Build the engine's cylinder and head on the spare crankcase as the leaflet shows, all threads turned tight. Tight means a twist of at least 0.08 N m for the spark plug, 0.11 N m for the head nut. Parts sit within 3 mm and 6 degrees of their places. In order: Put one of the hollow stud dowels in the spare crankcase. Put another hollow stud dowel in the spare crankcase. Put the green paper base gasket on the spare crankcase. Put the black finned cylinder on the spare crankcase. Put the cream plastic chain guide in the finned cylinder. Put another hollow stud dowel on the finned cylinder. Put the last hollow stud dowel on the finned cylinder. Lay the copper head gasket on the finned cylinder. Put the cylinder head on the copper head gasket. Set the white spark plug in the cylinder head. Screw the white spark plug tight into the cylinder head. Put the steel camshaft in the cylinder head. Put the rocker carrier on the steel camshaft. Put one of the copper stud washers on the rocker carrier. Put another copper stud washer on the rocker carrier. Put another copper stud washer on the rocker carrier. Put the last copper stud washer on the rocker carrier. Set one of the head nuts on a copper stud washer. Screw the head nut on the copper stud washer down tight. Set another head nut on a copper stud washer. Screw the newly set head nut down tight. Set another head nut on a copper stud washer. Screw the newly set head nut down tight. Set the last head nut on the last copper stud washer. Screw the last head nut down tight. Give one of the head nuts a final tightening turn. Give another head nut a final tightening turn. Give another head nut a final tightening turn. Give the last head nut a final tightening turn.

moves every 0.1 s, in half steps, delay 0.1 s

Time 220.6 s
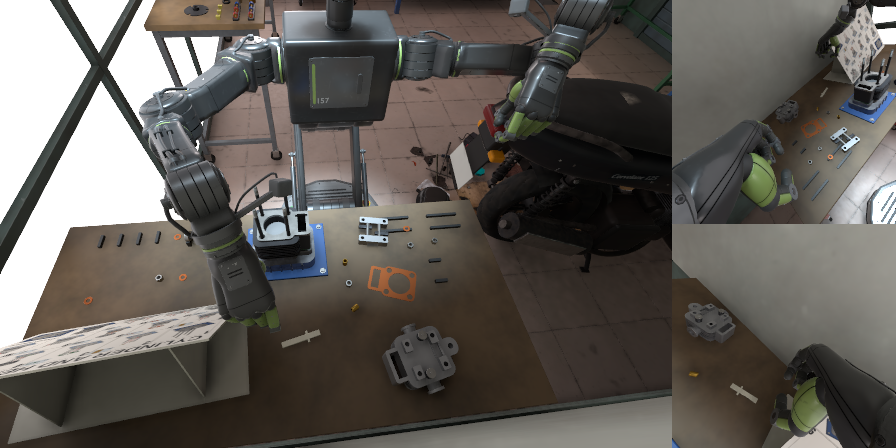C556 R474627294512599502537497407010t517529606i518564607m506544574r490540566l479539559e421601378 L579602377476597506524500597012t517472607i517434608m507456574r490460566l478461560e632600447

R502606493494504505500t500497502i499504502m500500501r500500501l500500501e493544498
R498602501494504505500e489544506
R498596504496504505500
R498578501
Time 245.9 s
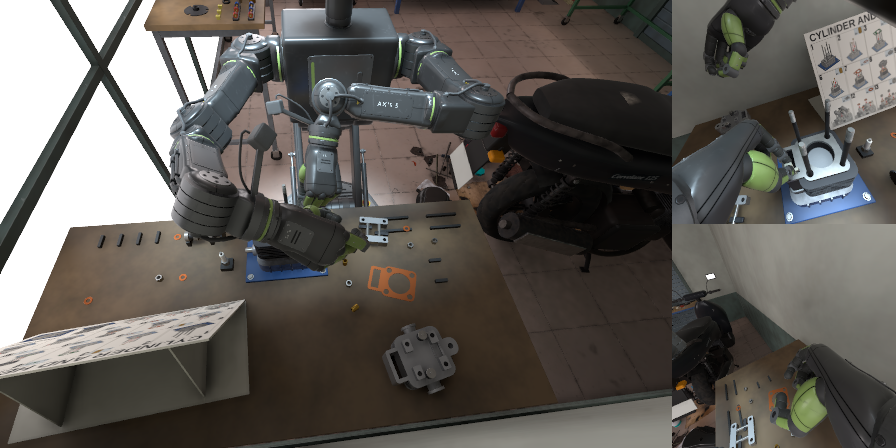C556 R505604322551567554575496434012t518528606i517566608m506544574r490540566l478539560e435603375 L483634353466593491475500597000t515462624i516447626m506455562r490457556l478458551e569596388

hold
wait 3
L502502503498500501500
L502506503
L502508503497500500500
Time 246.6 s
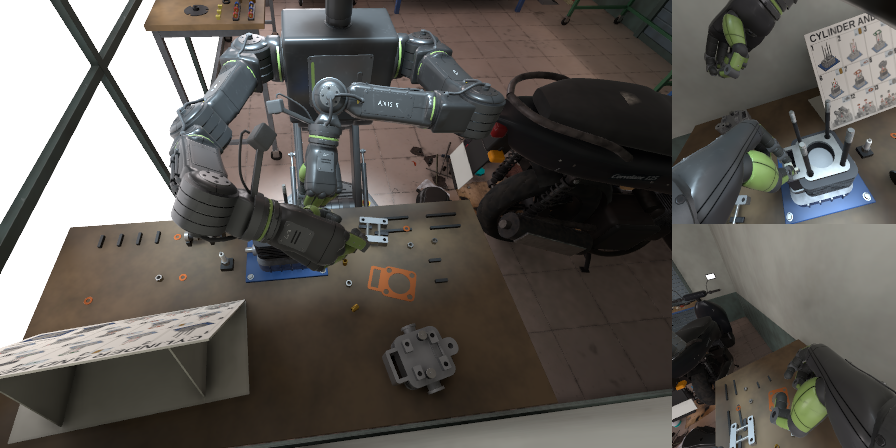C556 R505604322551567554575496434012t518528606i517566608m506544574r490540566l478539560e435603375 L483634353465593491475500597000t515462624i516447626m506455562r490457556l478458551e570596388

L501508502
L501498502500500500500t502488496
hold
hold
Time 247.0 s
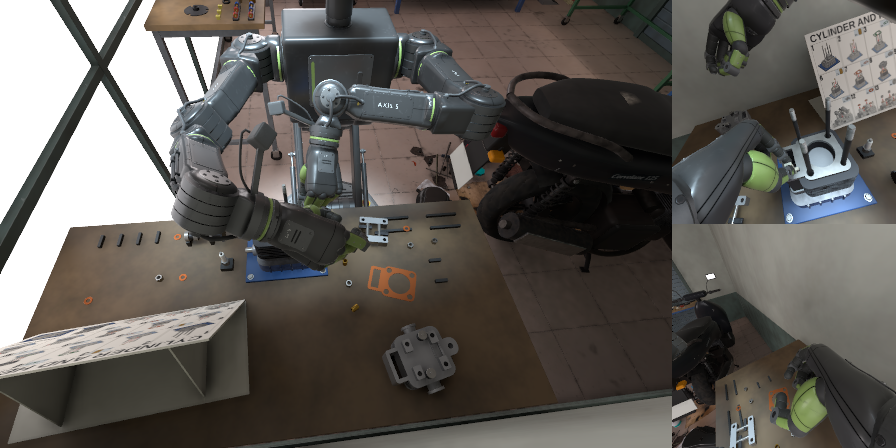C556 R505604322551567554575496434012t518528606i517566608m506544574r490540566l478539560e435603375 L483635353465593490475501597000t515462624i516447626m506455562r490457556l478458551e570597388

hold
hold
hold
L501496502
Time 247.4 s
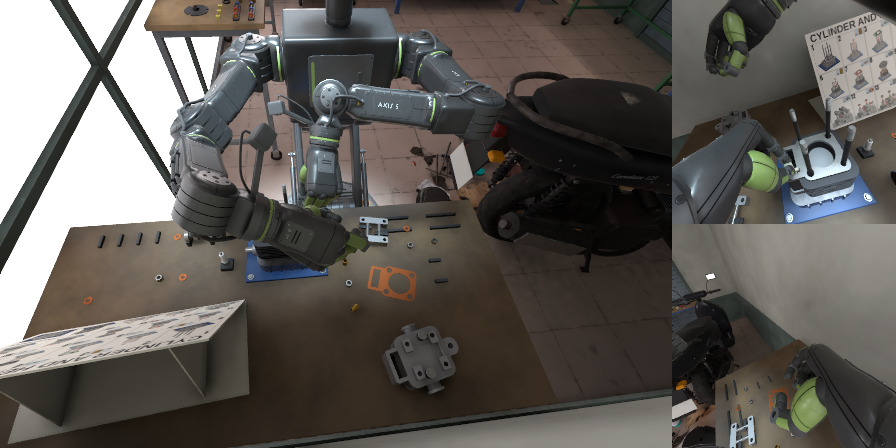C556 R505604322551567554575496434012t518528606i517566608m506544574r490540566l478539560e435603375 L483635353465593490475501597000t515462624i516447626m506455562r490457556l478458551e570597388

L501492502
hold
hold
hold
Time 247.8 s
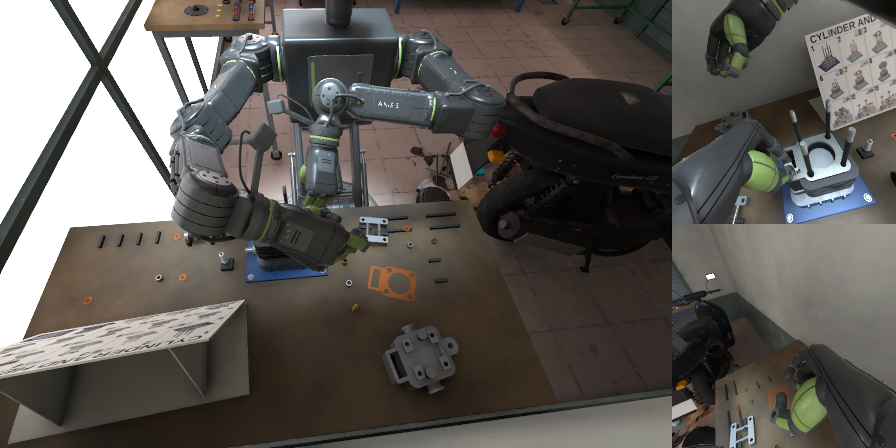C556 R505604322551567554575496434012t518528606i517566608m506544574r490540566l478539560e435603375 L483634353465593490475501597000t515462624i516447626m506455562r490457556l478458551e570596388

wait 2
L501500504
L501504504496498498500
L501508504
L500510503
L501498502
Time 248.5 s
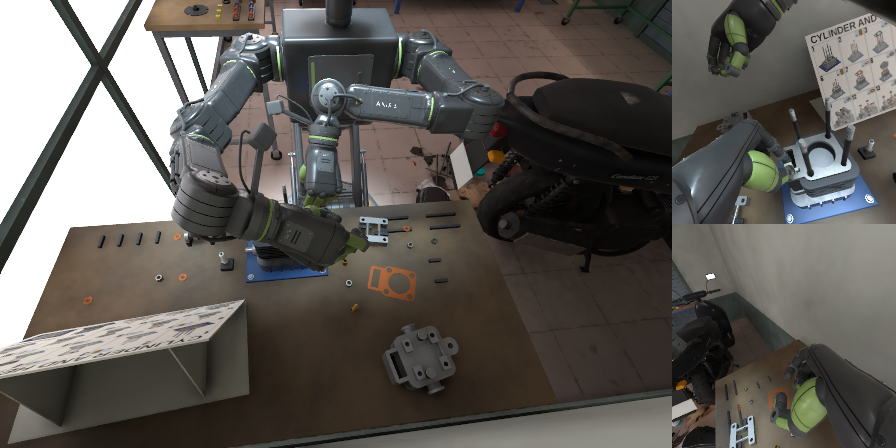C556 R505604322551567554575496434012t518528606i517566608m506544574r490540566l478539560e435603375 L483635353466593488474503597000t515462624i516447626m506455562r490457556l478458551e569596388

L501496502
hold
hold
hold
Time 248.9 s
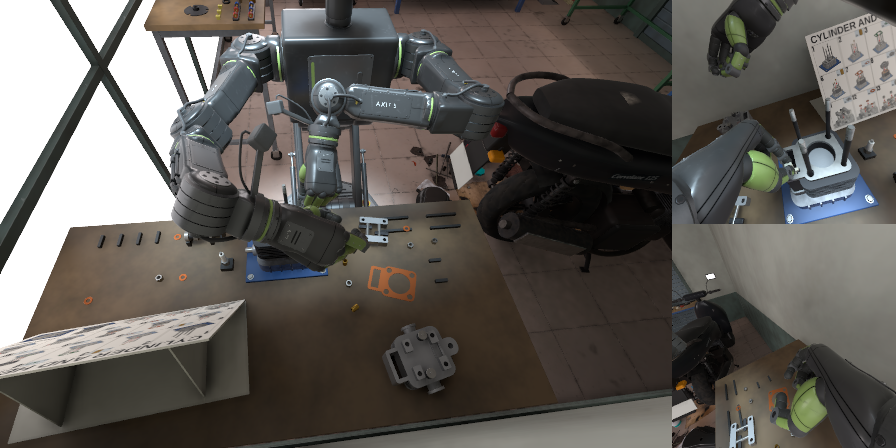C556 R505604321551567554575496434012t518528606i517566608m506544574r490540566l478539560e435603375 L483635353466593488474503597000t515462624i516447626m506455562r490457556l478458551e569597388

hold
L500494503
L500490503
hold
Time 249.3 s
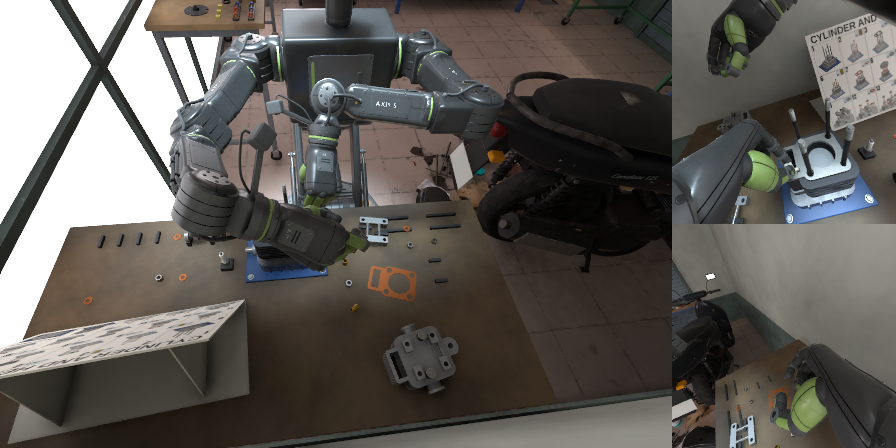C556 R505604322551567554575496434012t518528606i517566608m506544574r490540566l478539560e435603375 L483635353466593488474503597000t515462624i516447626m506455562r490457556l478458551e569596388

hold
hold
Lt501488496i503515494
hold
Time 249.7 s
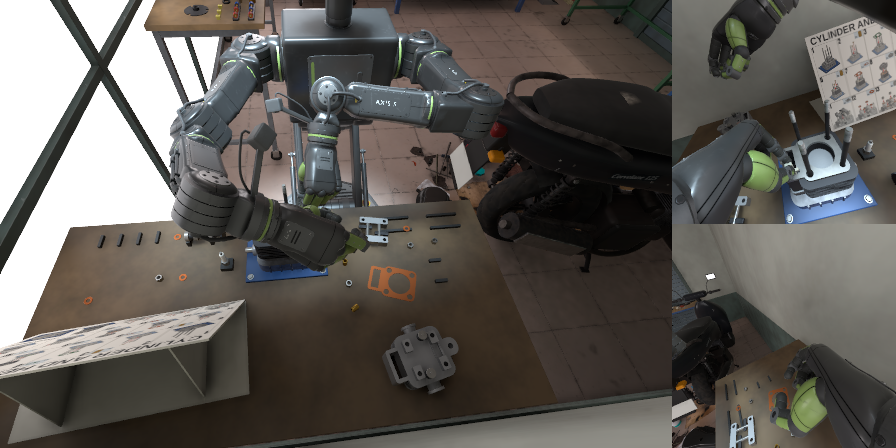C556 R505604322551567554575496434012t518528606i517566608m506544574r490540566l478539560e435603375 L483634353466593488474503597000t515462624i516447626m506455562r490457556l478458551e569596388

hold
L504500502500502500500
L504504502500506500500
L501508502500506500500
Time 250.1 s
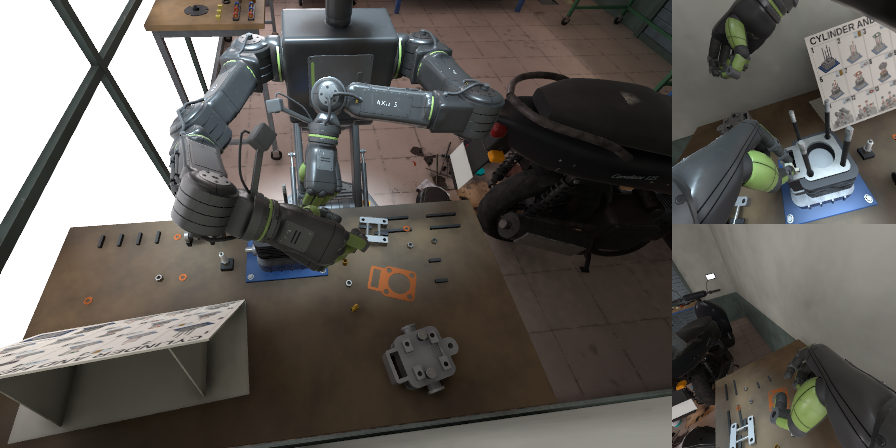C556 R505604322551567554575496434012t518528606i517566608m506544574r490540566l478539560e435603375 L483634353466593489476503597000t515462624i518447626m506455562r490457556l478458551e569596388

L501508502
L501508502
L501498502t503488496
hold
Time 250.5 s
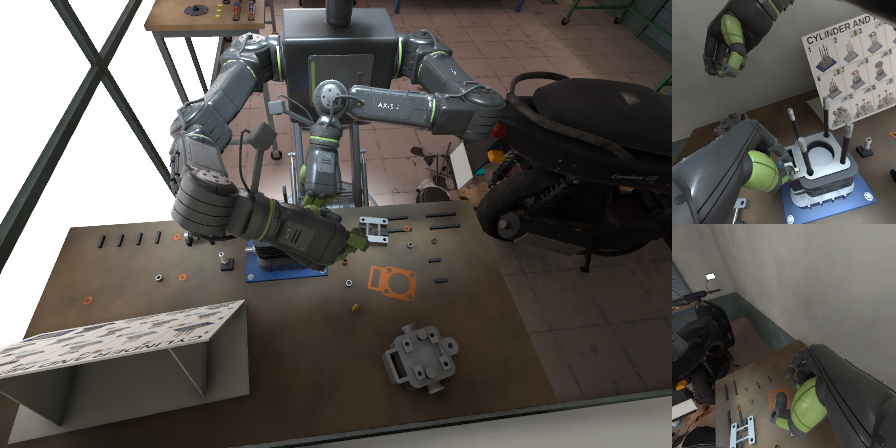C556 R505604322551567554575496434012t518528606i517566608m506544574r490540566l478539560e435603375 L483635353466593489478503597000t515462624i518448626m506455562r490457556l478458551e570597388

L501498502
hold
hold
hold
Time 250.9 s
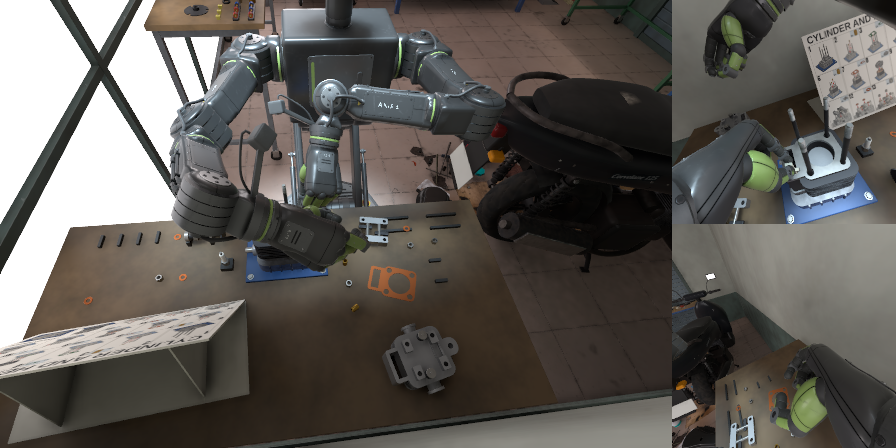C556 R505604322551567554575496434012t518528606i517566608m506544574r490540566l478539560e435603375 L483635353466593489478503597000t515462624i518448626m506455562r490457556l478458551e570597388

L501498502500496500500
L501498504500492500500
L501498504500490500500
L501500504498490501500
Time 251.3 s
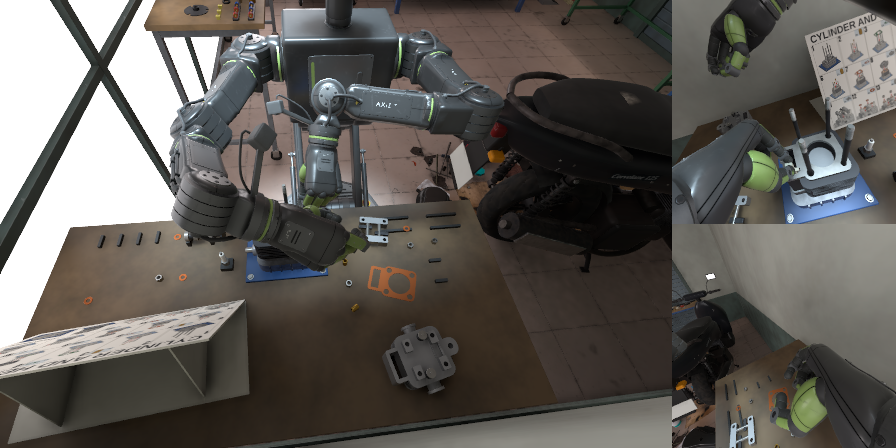C556 R505604322551567554575496434012t518528606i517566608m506544574r490540566l478539560e435603375 L483635353466593488474503596000t515462624i518448626m506455562r490457556l478458551e569597388

L501500504498490501500t504488496
L501500504500490500500
L501498504500488500500
L501498504500490500500
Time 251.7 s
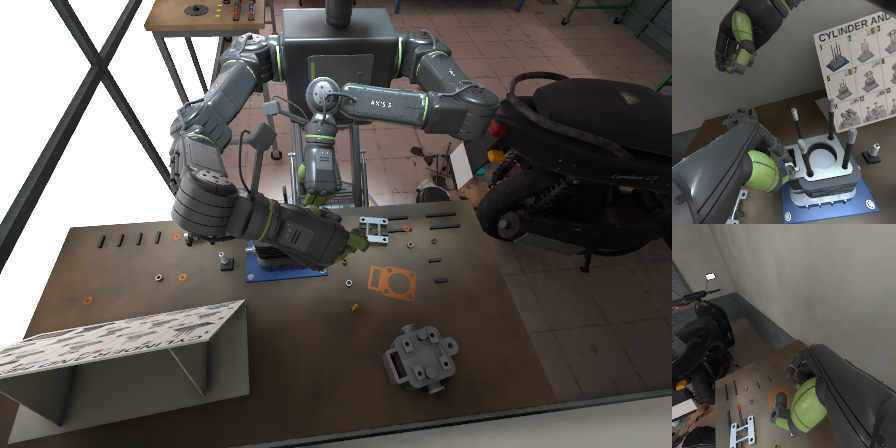C556 R505604322551567554575496434012t518528606i517566608m506544574r490540566l478539560e435603375 L483635354467593485466503594000t516462624i519448626m506455562r490457556l478458551e567597387

hold
L501498502500498500500
hold
hold
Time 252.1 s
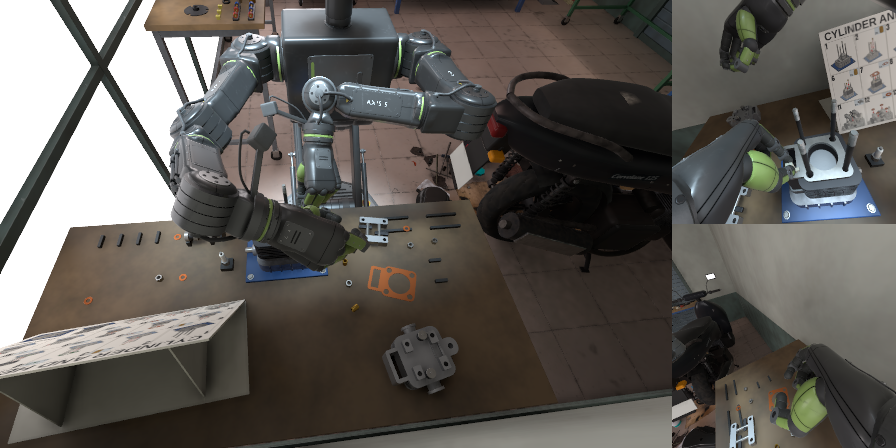C556 R505604322551567554575496434012t518528606i517566608m506544574r490540566l478539560e435603375 L483635354468593484463503593000t516462624i519448626m506455562r490457556l478458551e565596387

L502500503
L501502502500502500500
L503504500500504500500
hold
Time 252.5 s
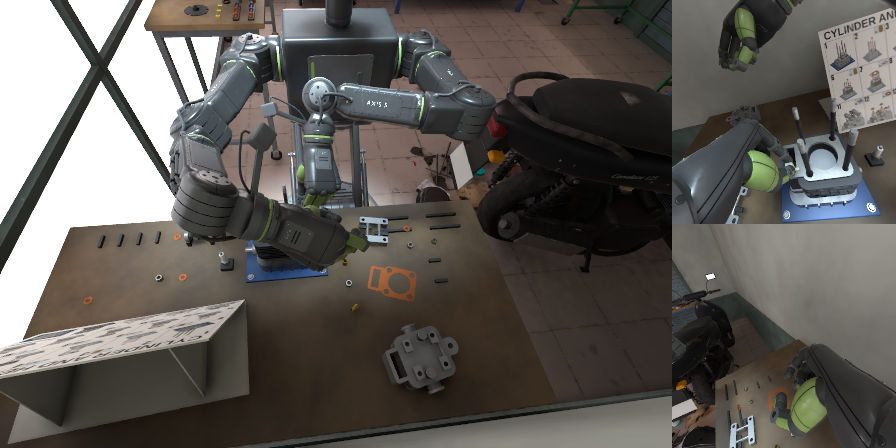C556 R505604322551567554575496434012t518528606i517566608m506544574r490540566l478539560e435603375 L483636354468593484464503593000t516462624i519448626m506455562r490457556l478458551e565597387

L502502503500502500500
L502502503500504500500
L501502502
hold
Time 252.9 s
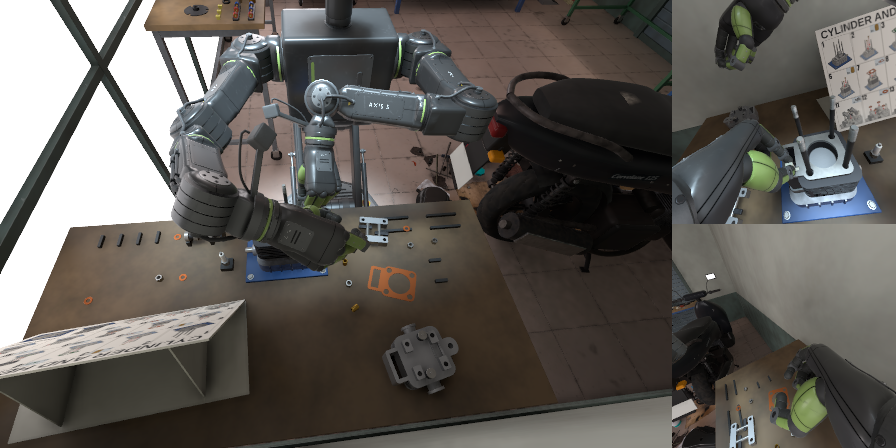C556 R505604322551567554575496434012t518528606i517566608m506544574r490540566l478539560e435603375 L483636354467593485466503594000t516462624i519448626m506455562r490457556l478458551e566597387

hold
Lt503491497i500512495
Lt501497499i500504499
Lt500501500i500499500
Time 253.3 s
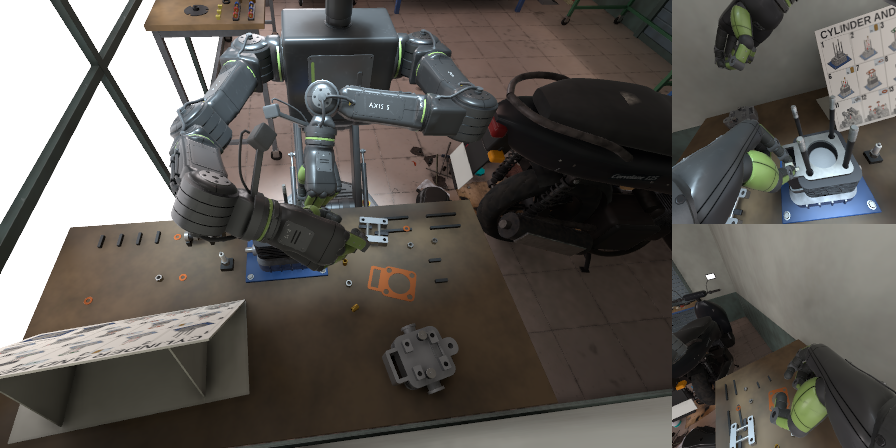C556 R505604322551567554575496434012t518528606i517566608m506544574r490540566l478539560e435603375 L483636354467593485466503594000t516463624i517448626m506455562r490457556l478458551e566597387

Lt500503500i500497500
Lt500505500i500495500
Lt500507500i499491499m500501505r500500503l500502504
Lt499504500i498493500m500502507r500501504l500501503
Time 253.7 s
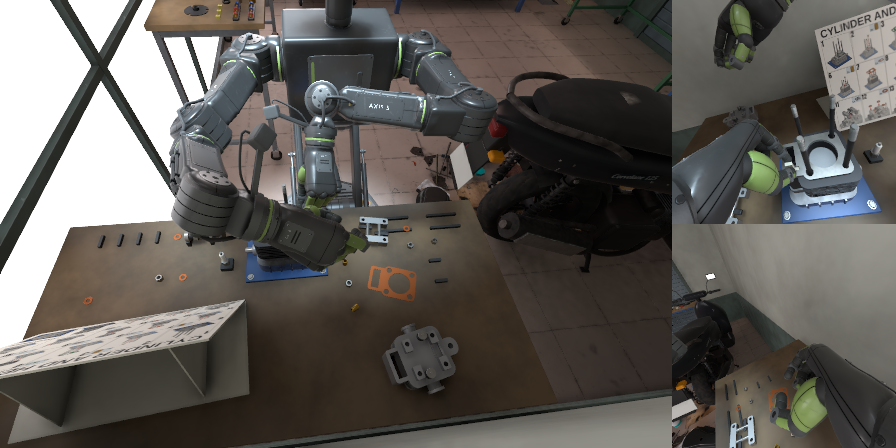C556 R505604322551567554575496434012t518528606i517566608m506544574r490540566l478539560e435603375 L483637354467593485466503594003t516467624i518444626m506455563r490457556l478458551e566598387

Lt499500500m500502508r500502507l501502506
Lm500502504r500501504
Lm500501503r500500504l500500503
Lm500500502r500500502l500500502
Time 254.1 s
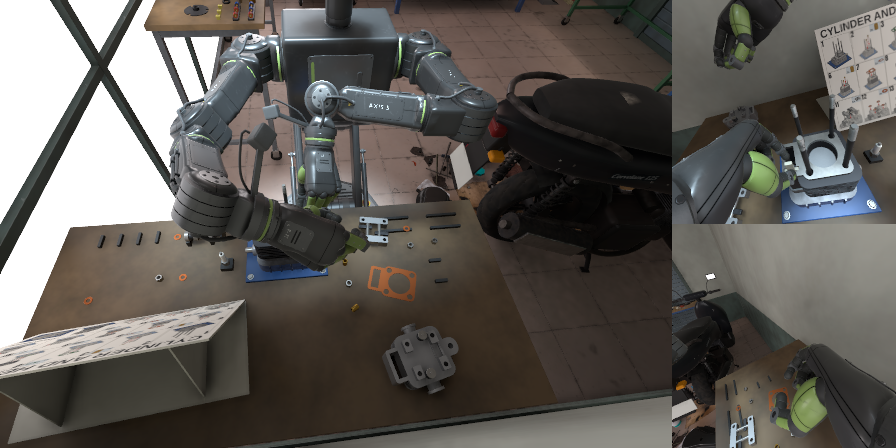C556 R505604322551567554575496434012t518528606i517566608m506544574r490540566l478539560e435603375 L483637354467593485466503594006t515468624i516438626m506458571r490459562l479461557e566598387

Lr500500502l500500502
L502496503m500499502r500500502l501501502
L502490503r500500502
L501478502r500501501
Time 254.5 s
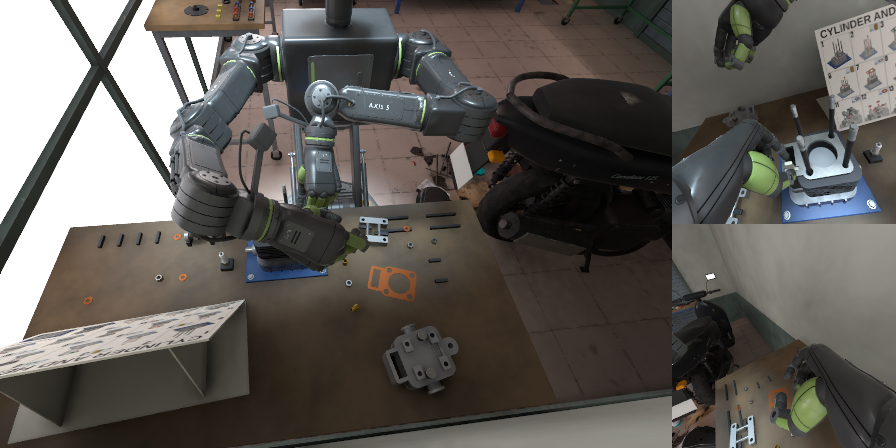C556 R505604322551567554575496434012t518528606i517566608m506544574r490540566l478539560e435603375 L483637354467593485466503594006t515468624i516438626m507457573r490459565l479461559e566598387

L501462502m500499501
L502446503
L502432503e496460508
L500422503
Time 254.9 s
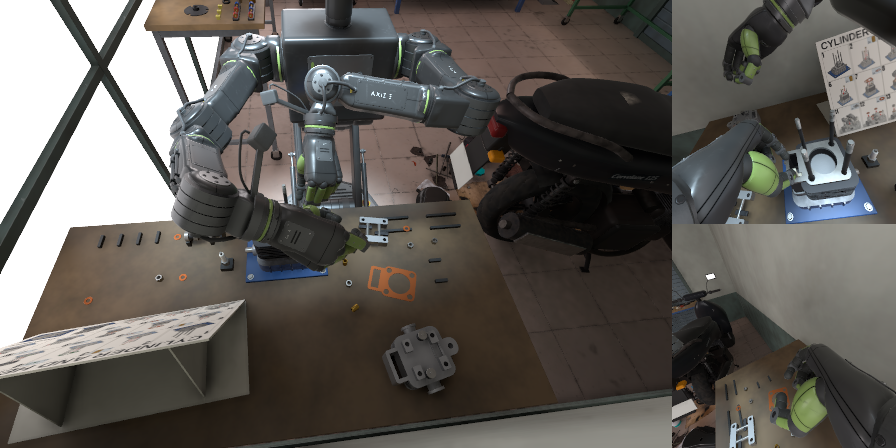C556 R505604322551567554575496434012t518528606i517566608m506544574r490540566l478539560e435603375 L483628354467593485466503594006t515468624i516438626m507457574r490460566l479461560e566594388

L501428504
L501440504
L501454502
L501466502
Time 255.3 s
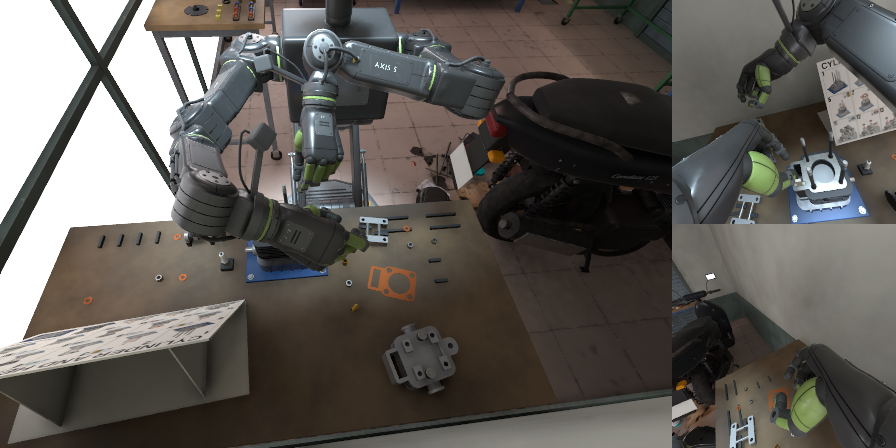C556 R505604322551567554575496434012t518528606i517566608m506544574r490540566l478539560e435603375 L483614354467593485466503594006t515468624i516438626m507456574r490460566l479461560e565586389

L502482503
hold
hold
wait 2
L510516497500502503500t500506500i499495500
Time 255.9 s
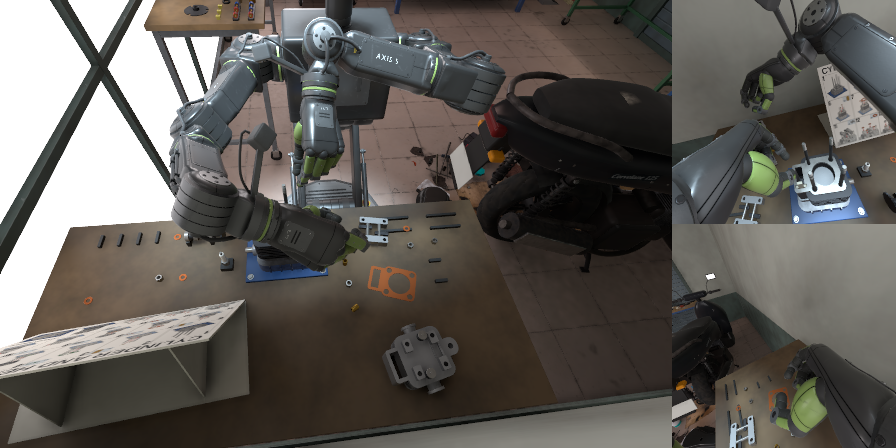C556 R505604322551567554575496434012t518528606i517566608m506544574r490540566l478539560e435603375 L483611354467593485466503594006t515468624i516438626m507456574r490460566l479461560e564584390

L524536492499506506500
L540560487499508508500e562548499
L550574483498510511500e578560504
L556586481500512513500e586572511
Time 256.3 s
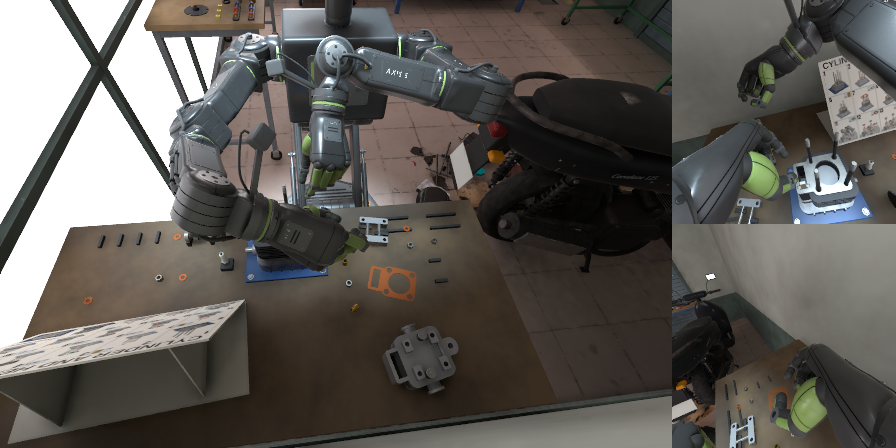C556 R505604322551567554575496434012t518528606i517566608m506544574r490540566l478539560e435603375 L487618352464592486469502595014t515473624i515433626m507456574r490460566l479461559e572590389

L557590480498514514500
L557592480498514514500
L554590479498514514500
L551590482500512513500
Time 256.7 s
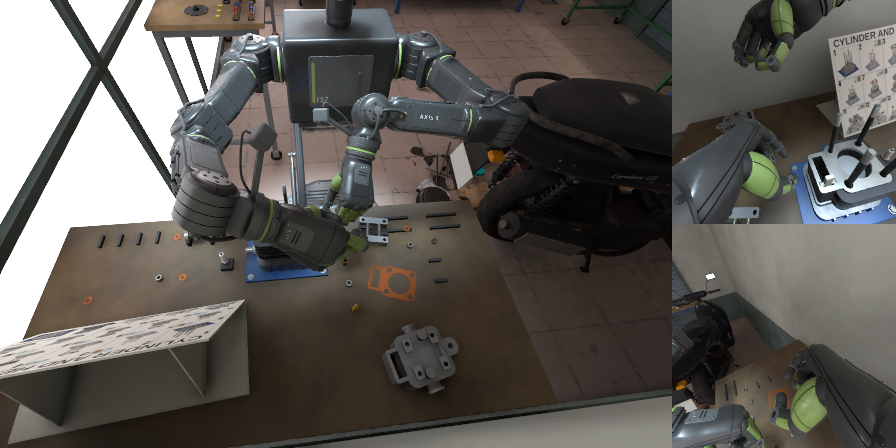C556 R505604322551567554575496434012t518528606i517566608m506544574r490540566l478539560e435603375 L499637347453588489479501598014t515474624i515433626m507456574r490460566l479461559e590607393

L544582485500512513500e550558537
L533570488500510510500e540546533
L522558493499506506500e521536522
L510542497498502504500e510528513
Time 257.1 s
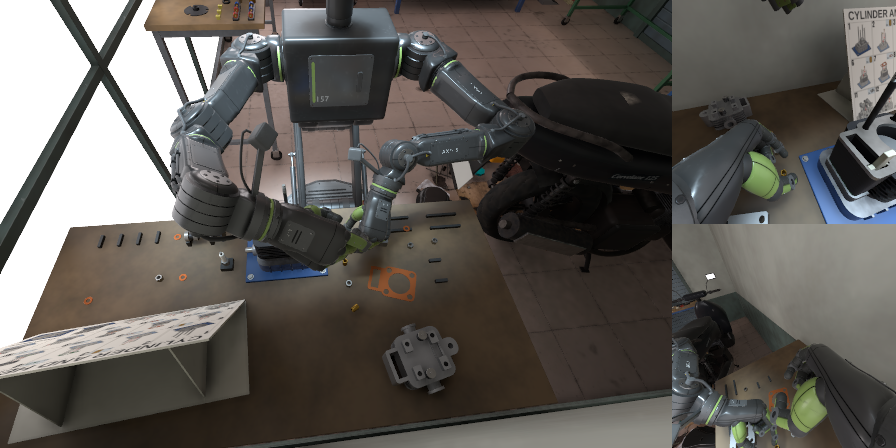C556 R505604322551567554575496434012t518528606i517566608m506544574r490540566l478539560e435603375 L508656343445583494487499599014t515474624i515433626m507456574r490460566l479461559e602620401

L503528500
L498512501500500500500
hold
hold
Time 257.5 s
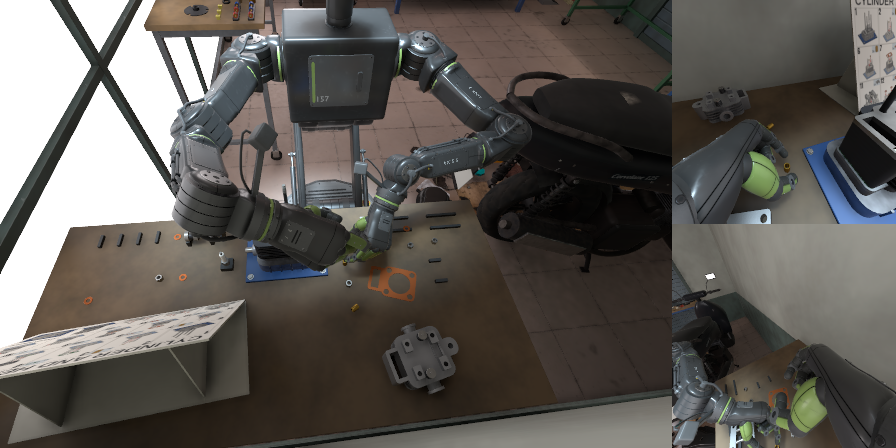C556 R505604322551567554575496434012t518528606i517566608m506544574r490540566l478539560e435603375 L509663343443582494489499599014t515474624i515433626m507456574r490460566l479461559e603624403

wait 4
L498498501
hold
hold
hold
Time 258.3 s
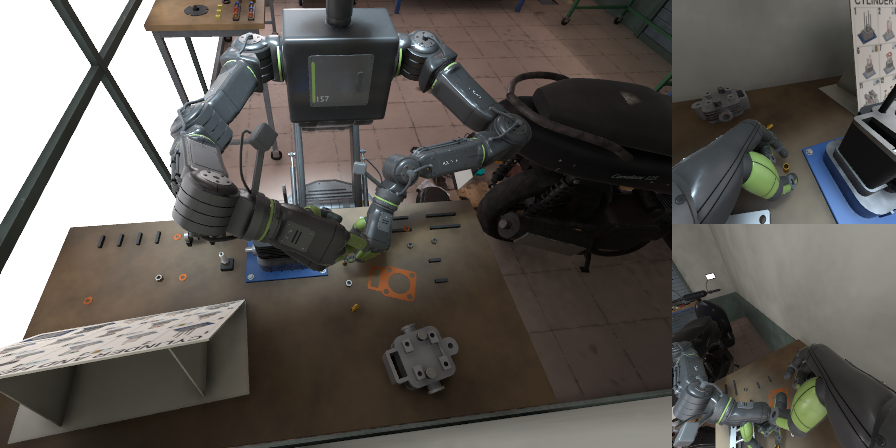C556 R505604322551567554575496434012t518528606i517566608m506544574r490540566l478539560e435603375 L509662343443582494489499599014t515474624i515433626m507456574r490460566l479461559e603624402

L501506494
L500516490
L500526490
L500528493t500494500i500507500
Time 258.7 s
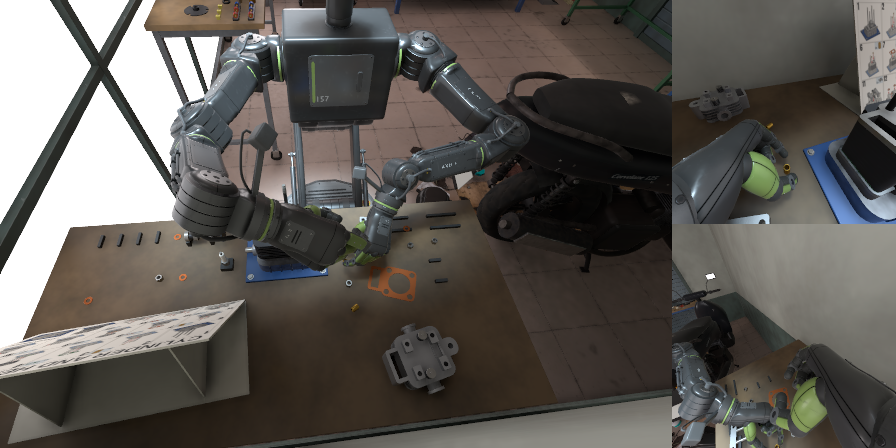C556 R505604322551567554575496434012t518528606i517566608m506544574r490540566l478539560e435603375 L509665341443582494489499599014t515474624i515433626m507456574r490460566l479461559e602625402

L500526497
L500518500i501507500
L500508503t500495500i501507500
L500502503t500496500i501507500
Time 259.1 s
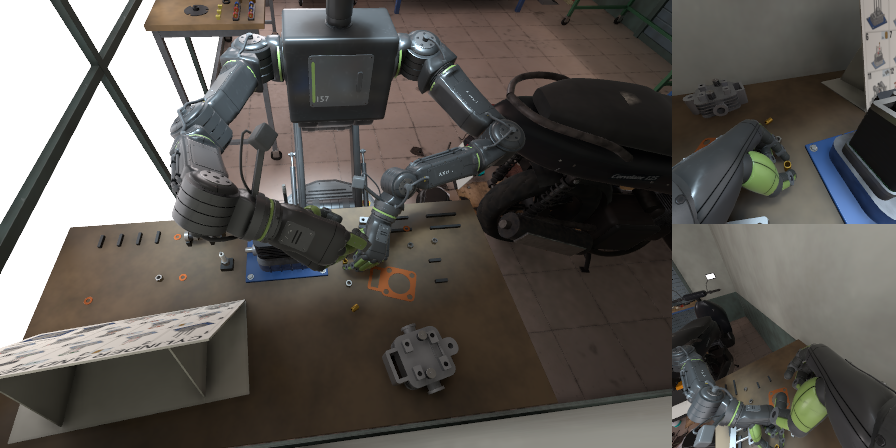C556 R505604322551567554575496434012t518528606i517566608m506544574r490540566l478539560e435603375 L509670340443582494489499599005t515468624i516440626m507456574r490460566l479461559e602629403

Lt500496500i501507499
Lt500498499
Lt501493498i501508497m500500498r500500499l500500499
Lt501488496i502511496m500500497r500500497l500500497
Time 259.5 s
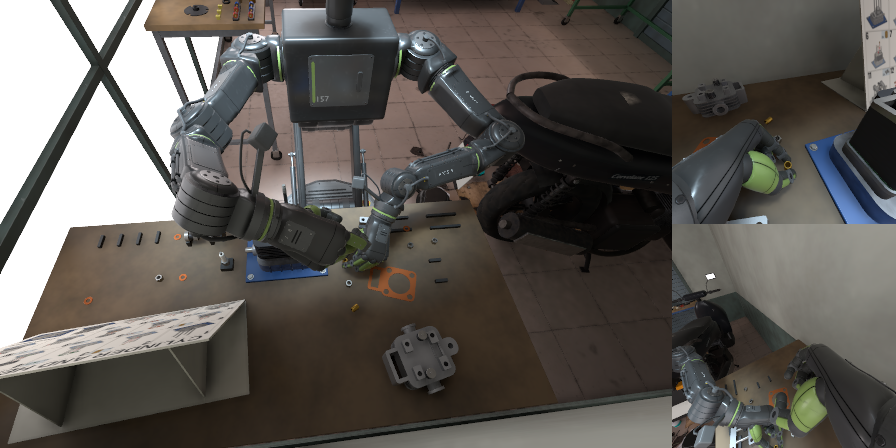C556 R505604322551567554575496434012t518528606i517566608m506544574r490540566l478539560e435603375 L509671340443582494489499599002t515467625i516444626m507456574r490460566l479461559e602629403

Lt501487496i502511496m500500497l501500497
Lt501486496i502512496m500500497r500500497
Lm500500497r500500497l501499497
Lm500500497
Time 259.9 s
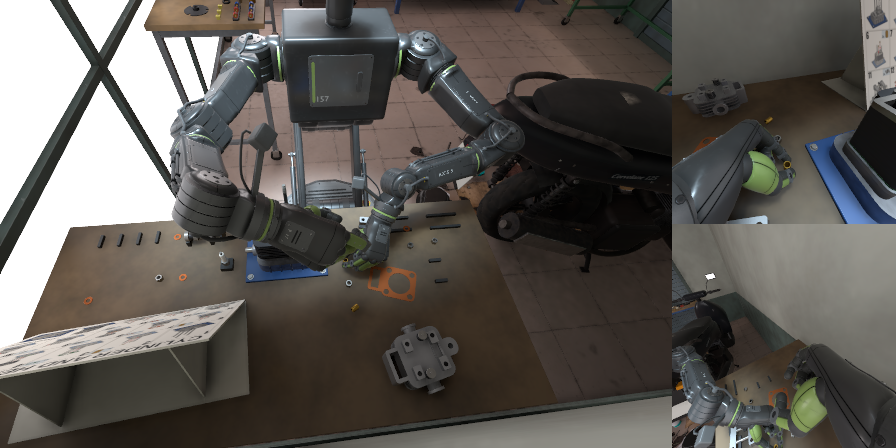C556 R505604322551567554575496434012t518528606i517566608m506544574r490540566l478539560e435603375 L509671340443582494489499599000t515466624i516445626m507456570r490460562l479461556e602629403

L498494501t502488496i502513495m500500497r500500497l500500498
L498478501m500500497r500500497l500500498
L495458504498502501500e500474493
L484436509498508501500m500500497r500499498l500499498
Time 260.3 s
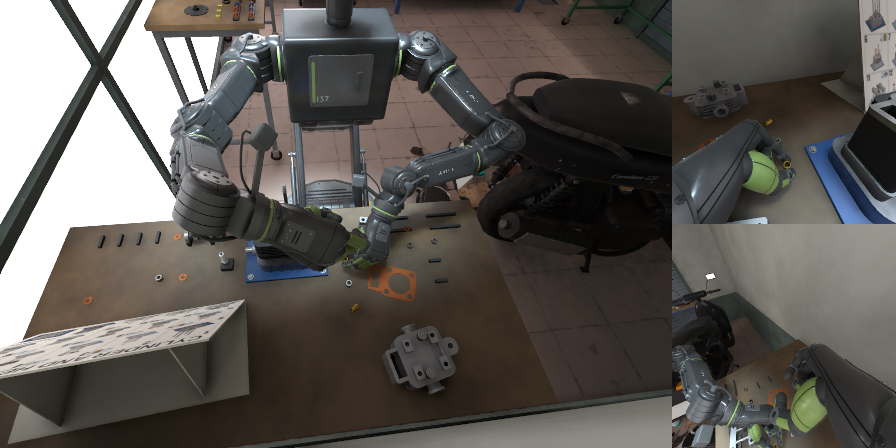C556 R505604322551567554575496434012t518528606i517566608m506544574r490540566l478539560e435603375 L508668340443582494489499599000t515466624i516445626m507456567r490460559l479460553e602628402

L471420514500516500500
L460414517500522500500
L454412519500522500500i502512496m500499498r499499499l500499499
L453412520500522500500e477444480
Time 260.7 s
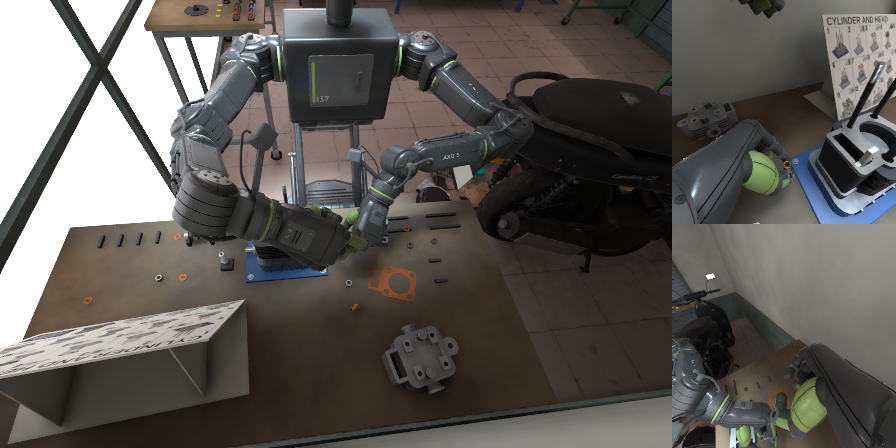C556 R505604322551567554575496434012t518528606i517566608m506544574r490540566l478539560e435603375 L502651343443582501501500600001t515466624i516445626m507456564r491459557l479460552e600619399

L451412522500522500500
L451410522500524500500r500499499
L450412520500524500500
L450414520500522500500
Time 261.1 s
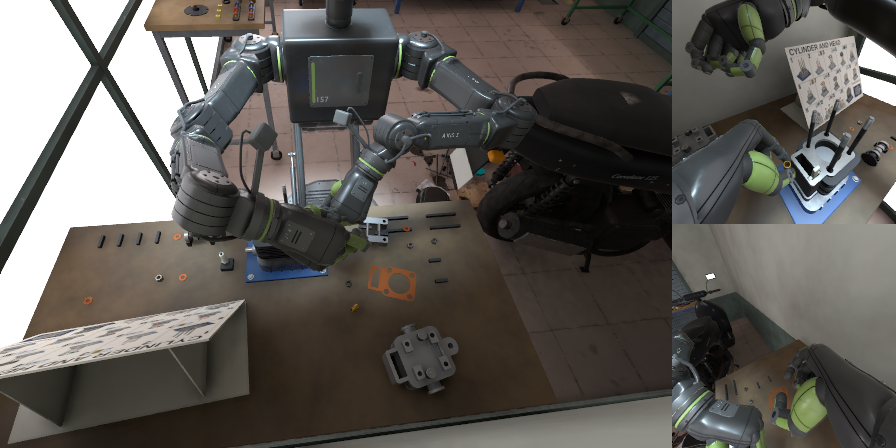C556 R505604322551567554575496434012t518528606i517566608m506544574r490540566l478539560e435603375 L491632348444582511518500598001t515466624i516445626m507455563r490458556l478459551e594608395

L450414523500522500500
L452418523500522500500
L454424522501520502500
L460446517500514503500e463472490
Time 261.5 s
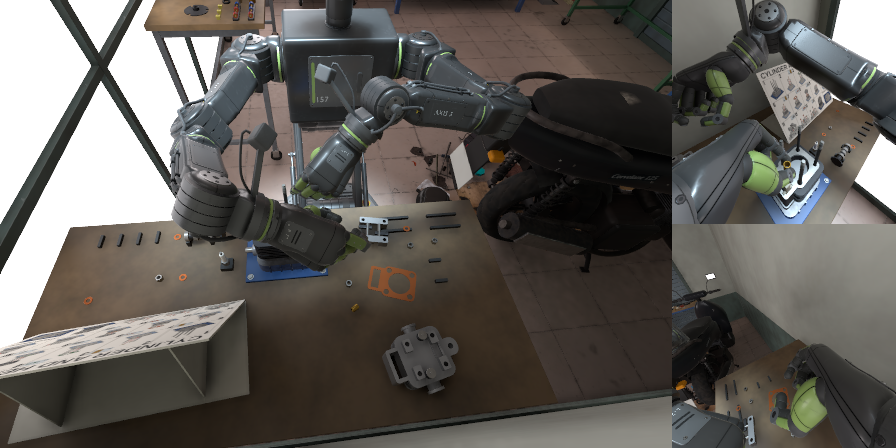C556 R505604322551567554575496434012t518528606i517566608m506544574r490540566l478539560e435603375 L481615353446582520534500594001t515466624i516445626m507455563r490458556l478459551e585599392

L468470514498510501500
L483496508
L496512505500502500500
L502512503
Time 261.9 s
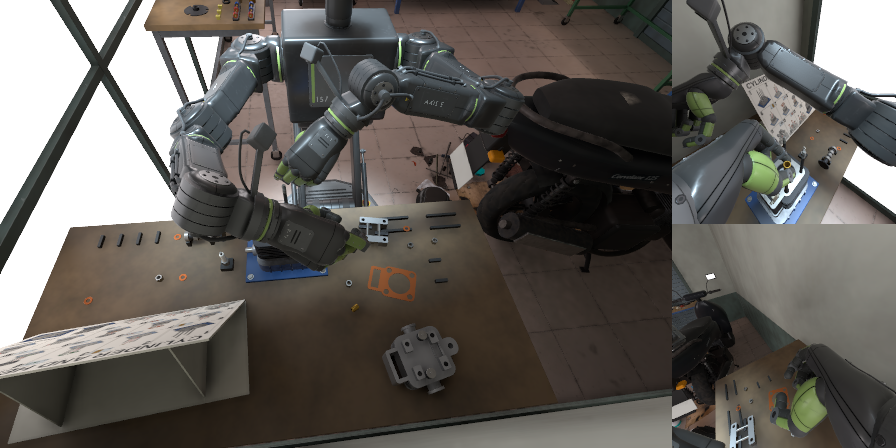C556 R505604322551567554575496434012t518528606i517566608m506544574r490540566l478539560e435603375 L475610355447582523540500592001t515466624i516445626m507455563r490458556l478459551e579595390

hold
hold
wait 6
L503500500
L503504500
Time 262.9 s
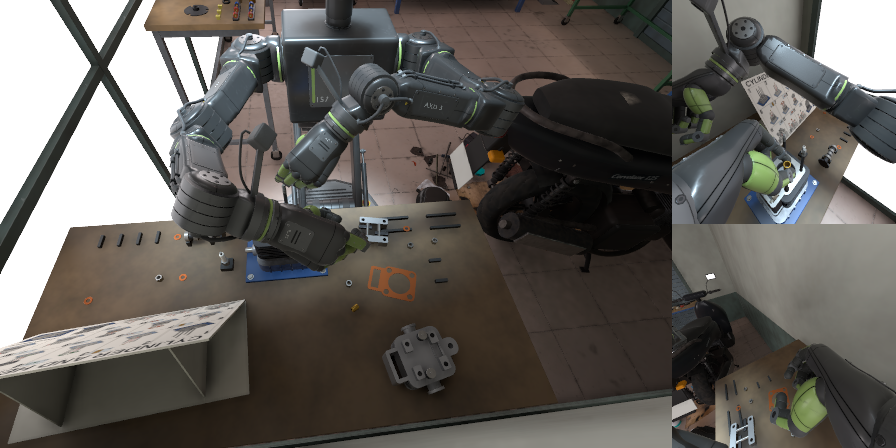C556 R505604322551567554575496434012t518528606i517566608m506544574r490540566l478539560e435603375 L475611355447582523540500592001t515466624i516445626m507455563r490458556l478459551e579596390

L502508499
L500510500
L501508502
L501508502
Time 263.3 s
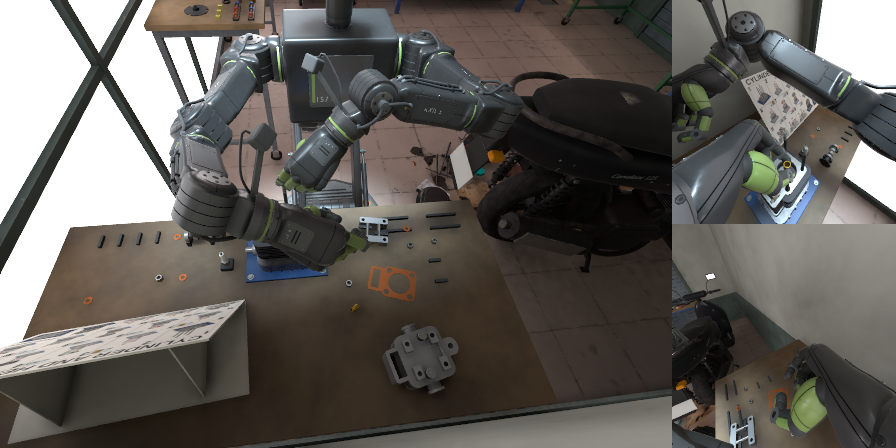C556 R505604322551567554575496434012t518528606i517566608m506544574r490540566l478539560e435603375 L475614354447582523540500592001t515466624i516445626m507455563r490458556l478459551e580597390

L501508502
L501510502
L502508503
L502510503
